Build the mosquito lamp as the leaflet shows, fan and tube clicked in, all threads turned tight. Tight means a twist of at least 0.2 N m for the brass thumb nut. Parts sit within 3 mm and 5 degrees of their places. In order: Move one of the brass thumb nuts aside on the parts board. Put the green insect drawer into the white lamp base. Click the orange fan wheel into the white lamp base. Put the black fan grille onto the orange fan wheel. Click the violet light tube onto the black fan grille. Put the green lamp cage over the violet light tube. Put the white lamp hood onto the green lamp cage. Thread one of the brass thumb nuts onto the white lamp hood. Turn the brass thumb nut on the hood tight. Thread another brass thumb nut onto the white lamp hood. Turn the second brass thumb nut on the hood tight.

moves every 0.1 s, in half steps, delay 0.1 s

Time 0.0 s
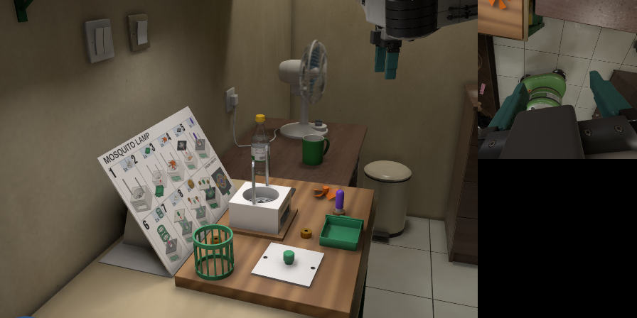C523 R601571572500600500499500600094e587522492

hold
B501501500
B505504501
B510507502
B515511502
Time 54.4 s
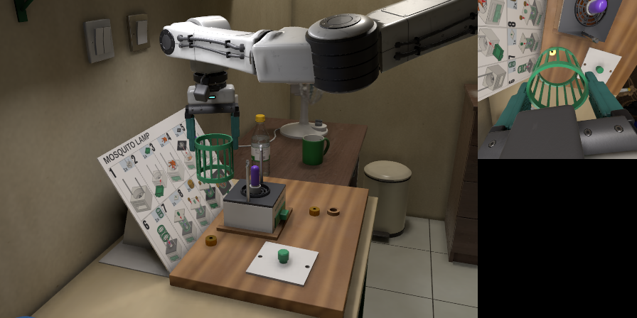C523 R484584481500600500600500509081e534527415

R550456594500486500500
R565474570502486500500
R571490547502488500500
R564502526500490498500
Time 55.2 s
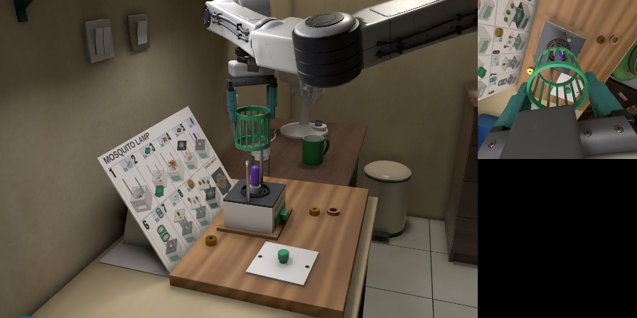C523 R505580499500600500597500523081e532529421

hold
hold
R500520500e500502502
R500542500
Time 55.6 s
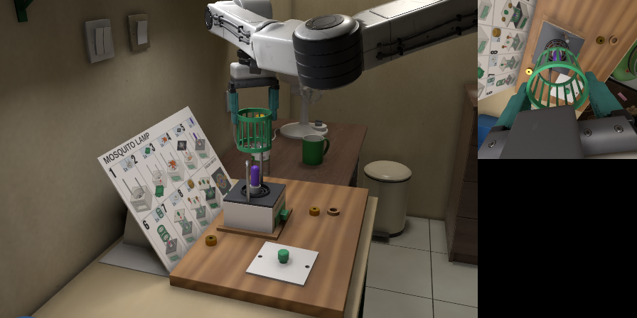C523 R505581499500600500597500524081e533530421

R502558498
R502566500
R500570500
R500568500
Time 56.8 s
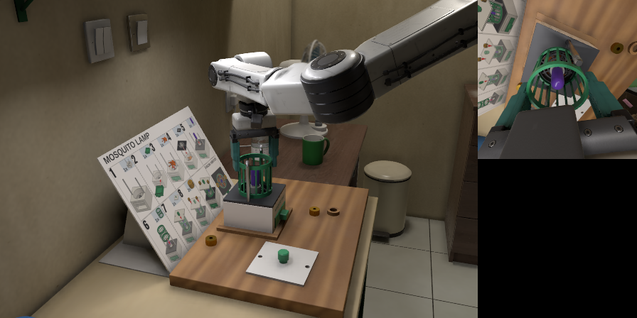C523 R505610499500600500597500524081e537544423

hold
R500500500500498500513
hold
hold
hold
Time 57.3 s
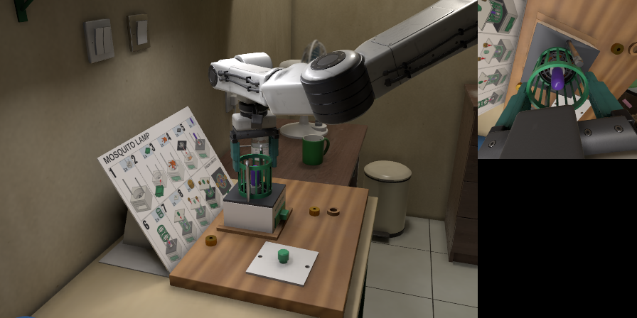C523 R505610499500600500597500524081e537544423

hold
hold
hold
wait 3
R502488500
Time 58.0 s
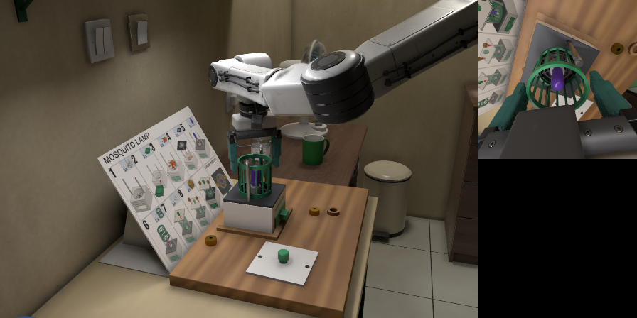C523 R505610499500600500597500524094e537544423

R500472498
R499452494
R496438487500500500460
R488440463500496500460
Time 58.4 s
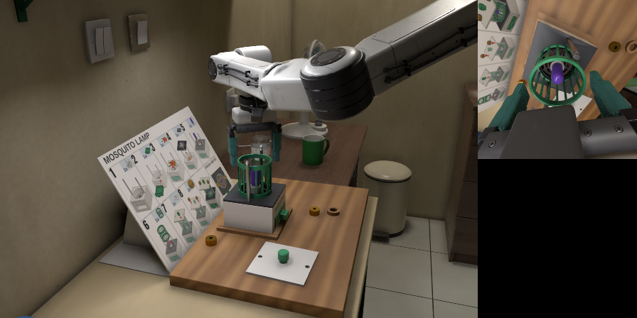C523 R505603498500600500597500524094e536540420

R483456436500492500460e509472449
R486486408500488500460e525486429
R497520392500488500460e543508418
R514554387500488498500e562530416
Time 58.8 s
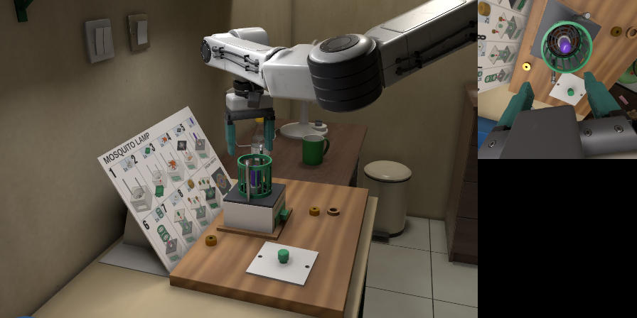C523 R503596485500600500596500529073e539537411

R532576392498486498500e573542420
R547588407498488500500e577546431
R555590422500490500500e578546441
R551584440500490500500e569542457
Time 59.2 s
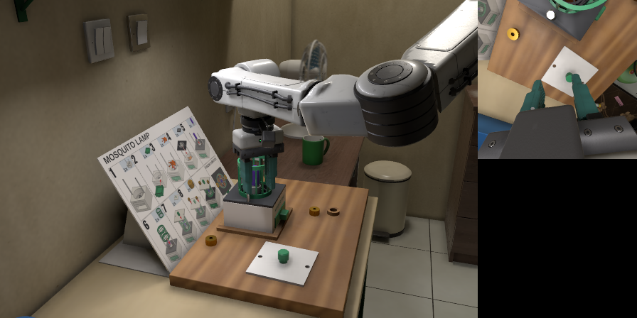C523 R510613461500600500592500539042e558547391

R544574457500492500500e556536473
R531560473
R519548485500498500500
R509532494
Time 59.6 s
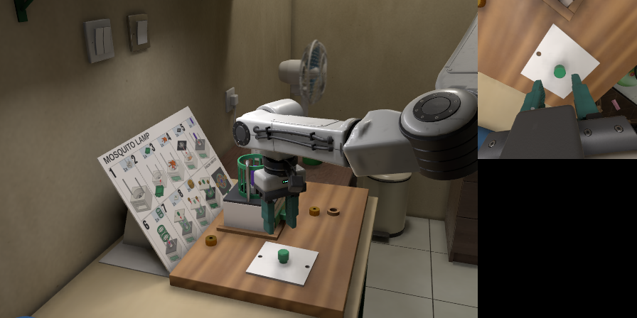C523 R518627453500600500590500543042e566553387

R502520498
R500508500
hold
hold
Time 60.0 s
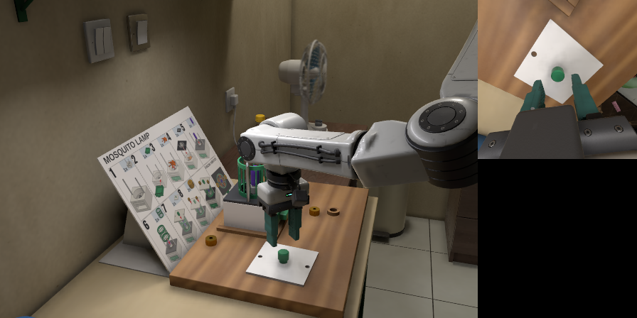C523 R519632452500600500590500544042e568555387

hold
R502522498498500500500
R502544498
R502552500
R500544500
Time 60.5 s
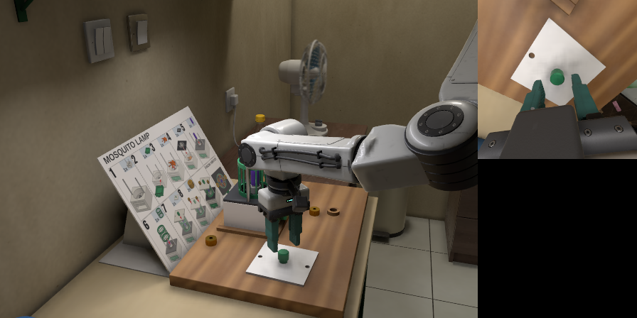C523 R519638451501600500590500544042e569558389

R500526500
R500508500
hold
R500498498500500502471
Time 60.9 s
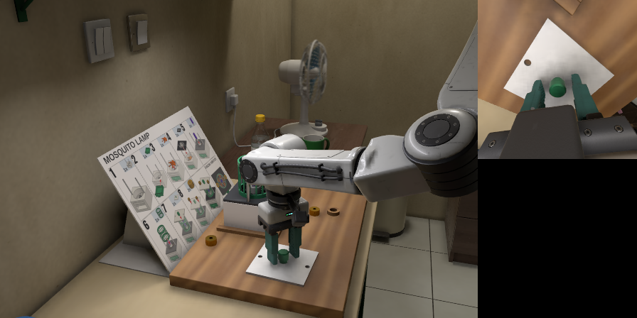C523 R519643451501600500590500544042e569560391

hold
hold
hold
hold
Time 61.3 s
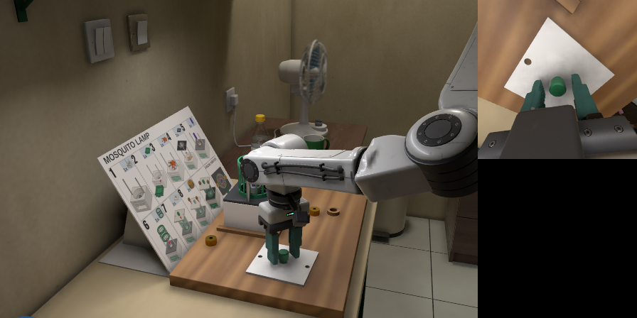C523 R519643451500600499590500544042e570560390

hold
hold
hold
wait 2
R500488502
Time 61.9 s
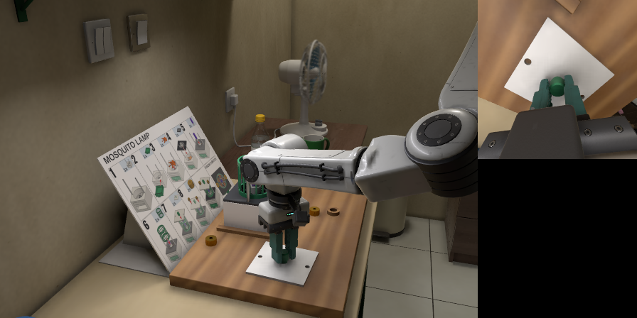C523 R519643451500600499590500544023e570560390

R500472502
R500446500e491474484
R500426500e487464479
R500412498e487460479
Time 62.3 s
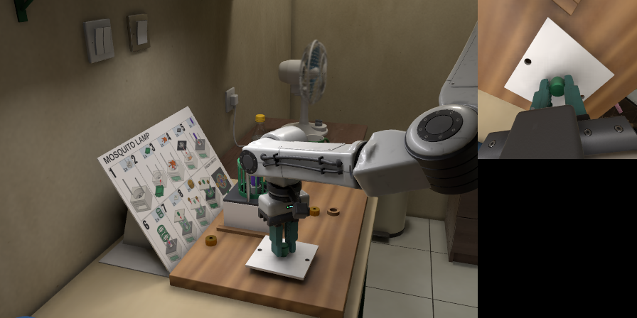C523 R519634451500600499590501544023e568555387

R502408500500498498500e489460482
R507406507500492498500e488464486
R513406517500484500500e485470491
R527406541500460500500e479484506
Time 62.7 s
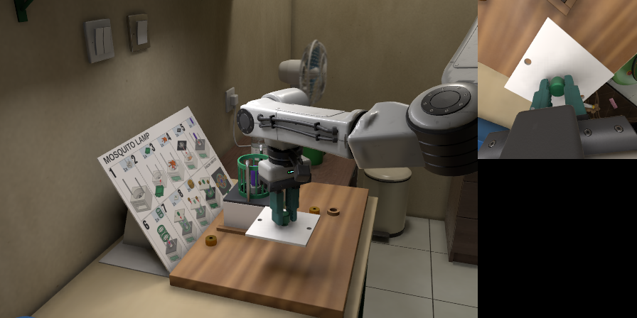C523 R520617452500600500589500546023e566549384

R537408568500436500500
R526416592500418498500
R501430606500406498500e428510585
R467450604500402500500e410466585
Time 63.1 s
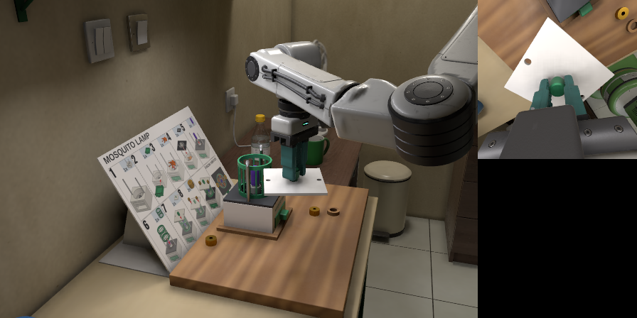C523 R525598465500600500562500579023e559548390

R440468595500402500500e414450584
R428484585500406500500e436474584
R429496577502414500500e457498582
R444504563502430502500
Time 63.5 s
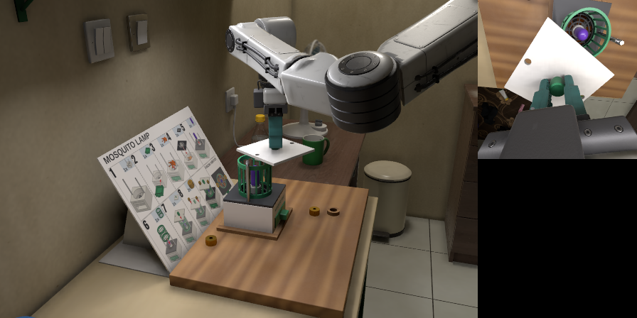C523 R515590486501600499495501600023e542542409

R461510550500446502500
R477514537500464502500
R488514522500478502500
R494508509502488500500
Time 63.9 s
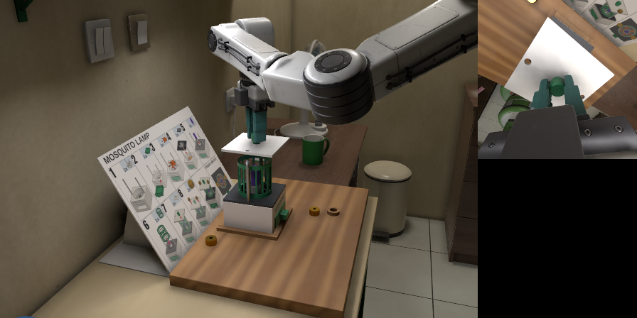C523 R506591497501600500456501590023e537544422

hold
R500500500500500500500
hold
R500500500
